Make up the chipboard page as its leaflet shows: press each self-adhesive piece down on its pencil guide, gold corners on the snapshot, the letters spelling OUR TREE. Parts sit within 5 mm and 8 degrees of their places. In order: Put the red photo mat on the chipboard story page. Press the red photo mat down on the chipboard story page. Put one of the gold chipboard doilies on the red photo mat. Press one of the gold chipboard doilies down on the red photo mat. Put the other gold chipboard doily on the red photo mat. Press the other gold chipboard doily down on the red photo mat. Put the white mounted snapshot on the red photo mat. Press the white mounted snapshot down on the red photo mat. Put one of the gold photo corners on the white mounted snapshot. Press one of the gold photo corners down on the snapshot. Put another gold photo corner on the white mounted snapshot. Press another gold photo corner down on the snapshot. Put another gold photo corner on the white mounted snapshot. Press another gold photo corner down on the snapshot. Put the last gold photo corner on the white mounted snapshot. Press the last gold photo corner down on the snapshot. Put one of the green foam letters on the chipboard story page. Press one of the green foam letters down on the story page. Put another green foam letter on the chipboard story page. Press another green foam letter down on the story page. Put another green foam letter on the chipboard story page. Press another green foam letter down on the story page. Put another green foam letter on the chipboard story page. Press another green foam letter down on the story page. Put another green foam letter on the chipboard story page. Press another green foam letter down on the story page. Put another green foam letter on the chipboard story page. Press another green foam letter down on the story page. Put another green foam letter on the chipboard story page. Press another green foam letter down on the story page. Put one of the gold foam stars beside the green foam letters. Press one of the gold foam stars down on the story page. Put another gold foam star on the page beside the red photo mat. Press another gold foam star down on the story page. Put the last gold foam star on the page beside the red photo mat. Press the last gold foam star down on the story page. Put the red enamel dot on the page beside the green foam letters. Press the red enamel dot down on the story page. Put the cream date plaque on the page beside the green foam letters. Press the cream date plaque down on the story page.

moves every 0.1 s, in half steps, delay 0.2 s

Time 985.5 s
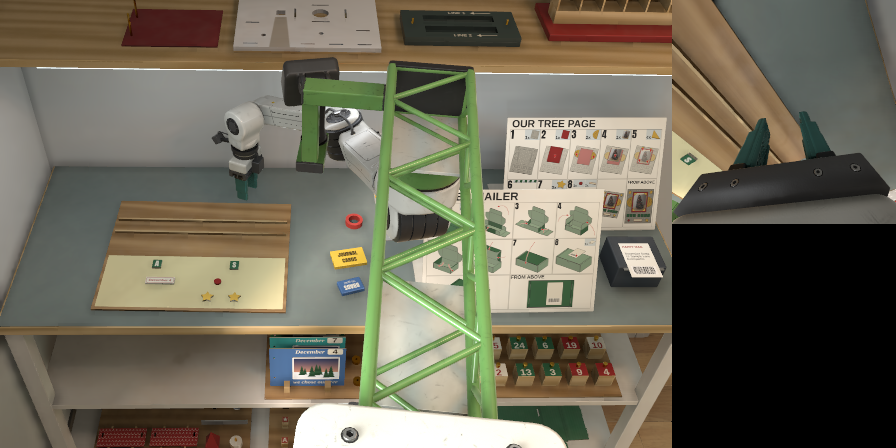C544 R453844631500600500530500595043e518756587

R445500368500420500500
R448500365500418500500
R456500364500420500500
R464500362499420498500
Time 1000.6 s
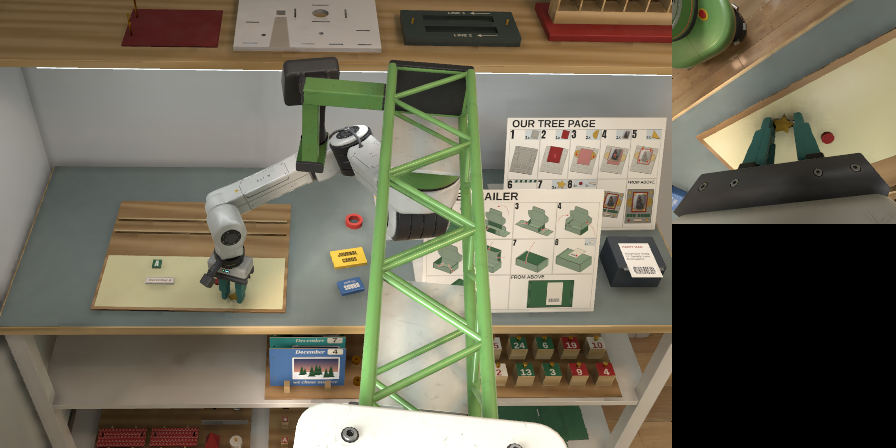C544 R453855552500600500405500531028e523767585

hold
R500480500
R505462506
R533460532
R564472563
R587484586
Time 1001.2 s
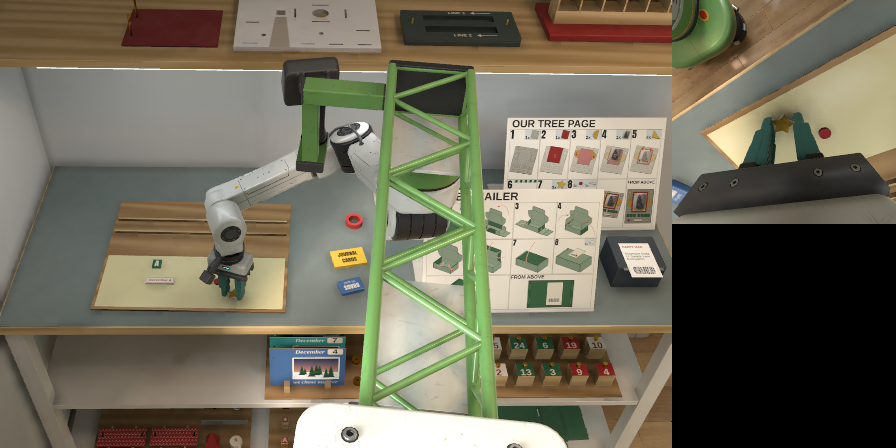C544 R454850553500600500405500531028e526763587

R596494594e618478518
R600498599500500500500e618480510
R601498600e615478502
R600496602
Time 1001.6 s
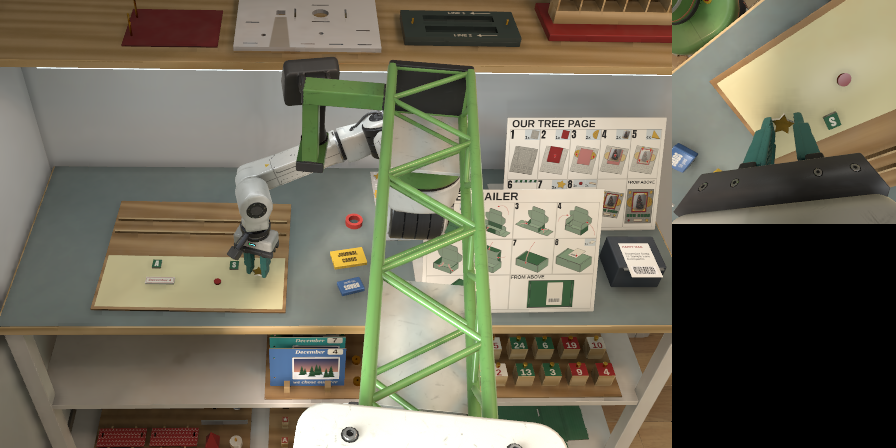C544 R472847571500600500405500531028e550758591

R600498599
R600498599
R600496599
R601496600
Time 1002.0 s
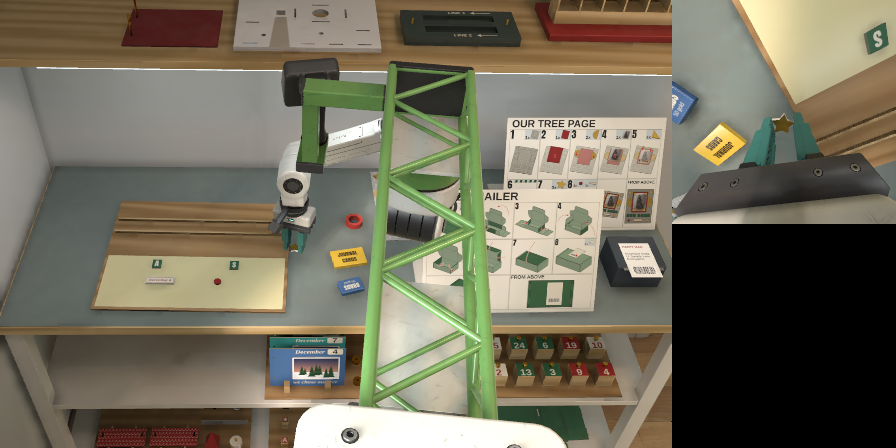C544 R494846591500600500405500531028e571753589

R600496599
R600496599
R598494600
R600494602
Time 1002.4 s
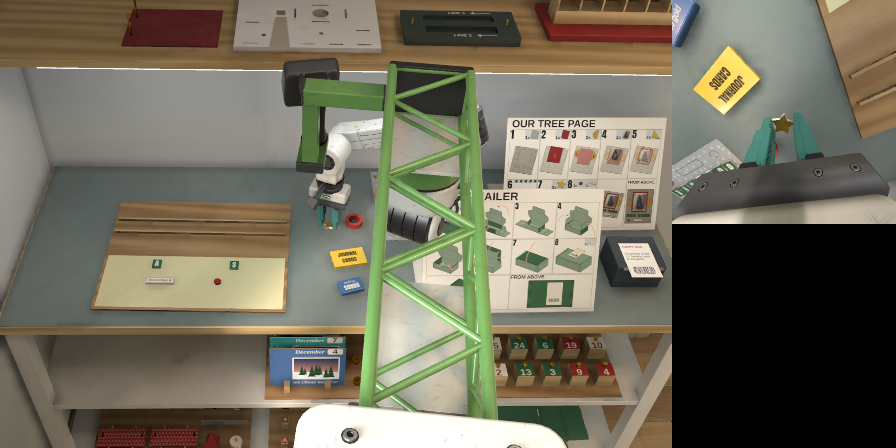C544 R515846612500600500405500531028e585750584

R600494599
R599494597
R593494594
R575496576
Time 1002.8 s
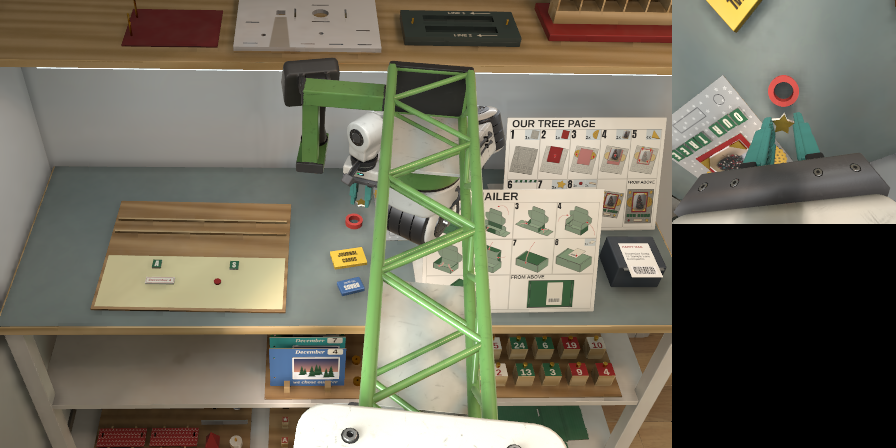C544 R536844633500600500405500531028e590750582

R551498551
R525498526
R509498508
hold
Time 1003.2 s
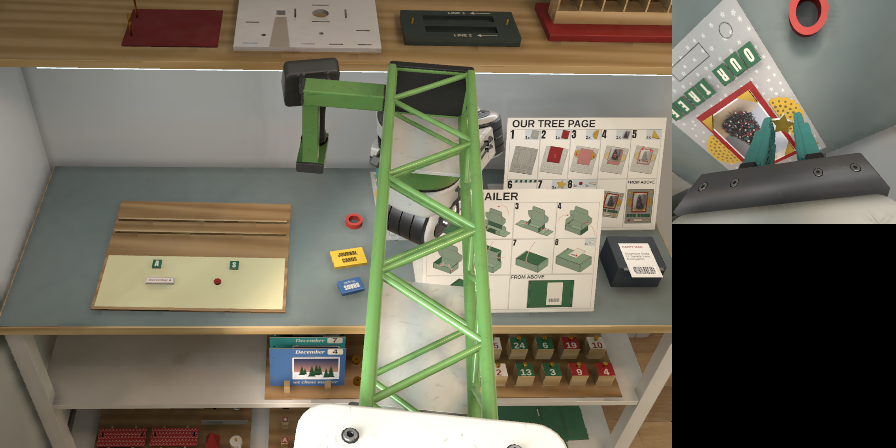C544 R551844647500600500405500531028e589752582

hold
hold
B501496500
B503483500
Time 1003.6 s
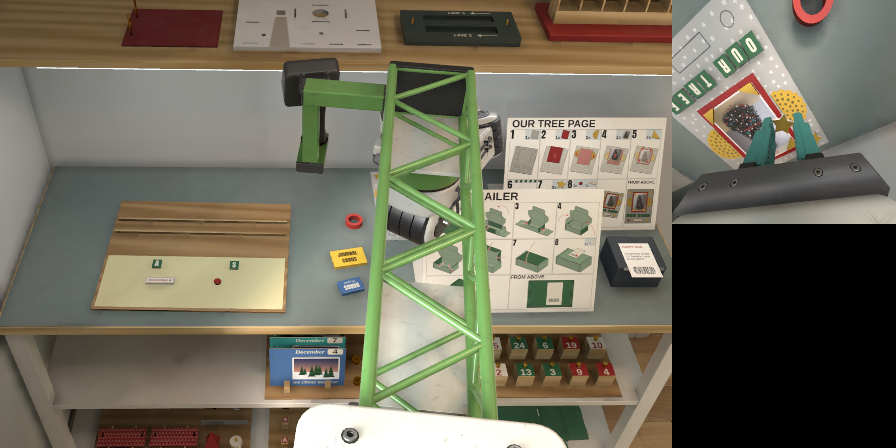C544 R551844647500600500405500531028e589752582

B506468500
B508459500
B507459501
B505468501
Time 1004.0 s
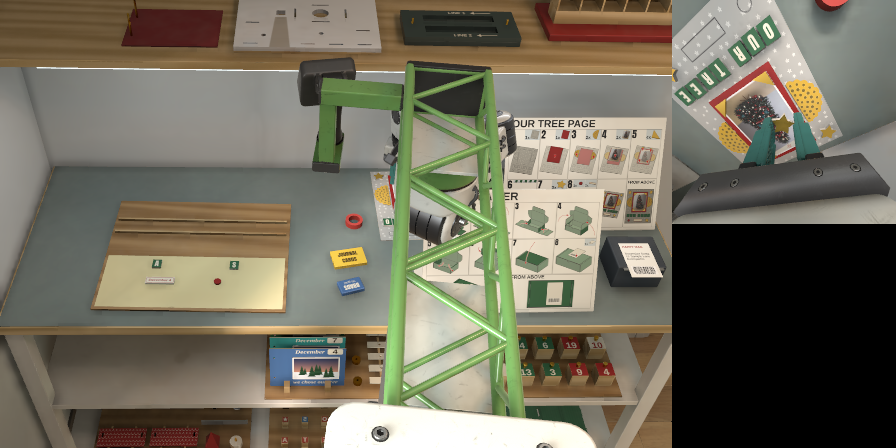C544 R564844649500600500405500531028e601752583

B503484500
hold
hold
R500498500
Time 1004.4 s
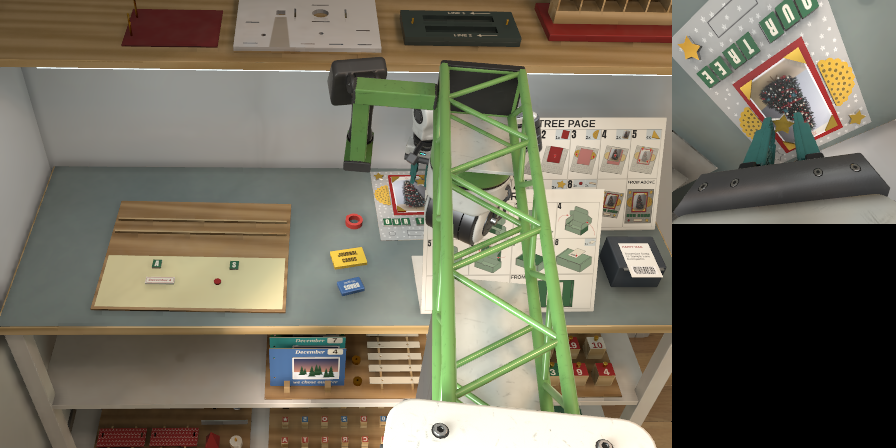C544 R572844649500600500405500531028e610752584

hold
hold
hold
R519504523506498498500
R540508547515496496500
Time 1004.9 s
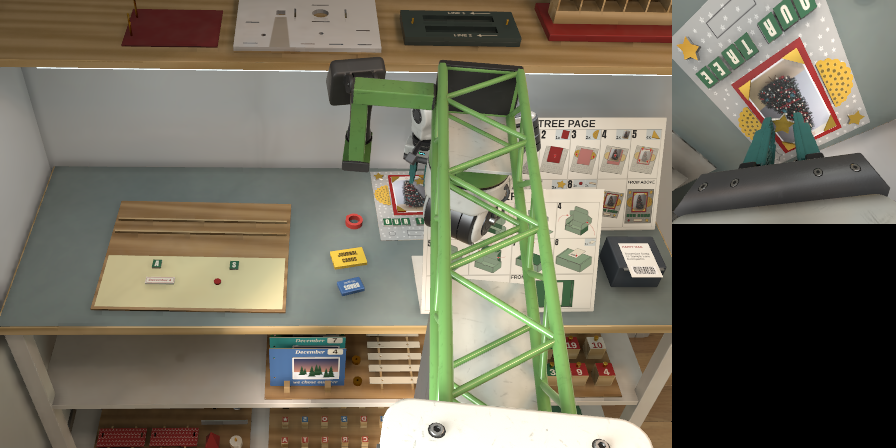C544 R572844649500600500405500531028e609752584

R561512572522494495500
R570514582526492494500
R558518569522492495500
R537520547515494496500
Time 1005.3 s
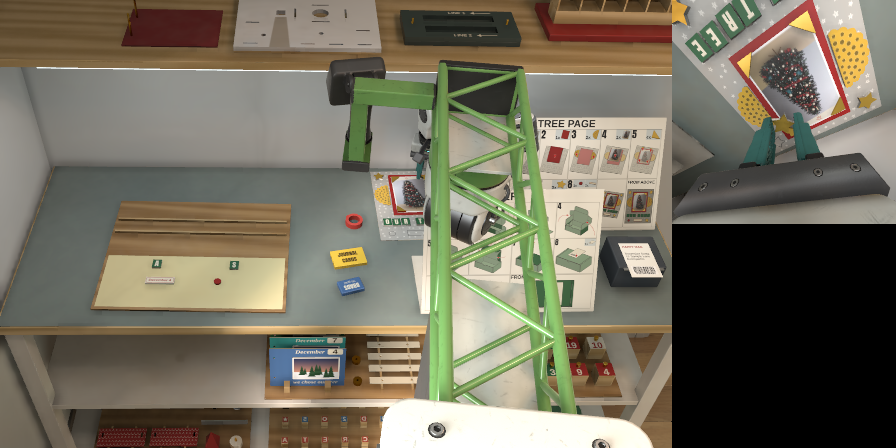C544 R581845660503599511404500528028e608755584

R518514524
R506504508504500499500
hold
hold
